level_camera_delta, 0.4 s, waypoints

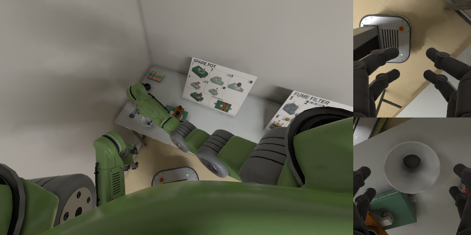R -186 751 378, 0 100 0, -74 0 68, 116, tips 18 -66 147, 18 66 147, -18 66 147, -18 -66 147. L -219 677 109, 0 100 0, -18 0 98, 37, tips 19 26 147, 18 -26 146, -18 -26 147, -18 26 147. Base. Camera 861, 0 89 45, 100 0 0

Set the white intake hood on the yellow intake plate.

R501540498500500500499t500500500i500500500m500500500r500500500 L500500500500500500499i500500500m500500500r500500500
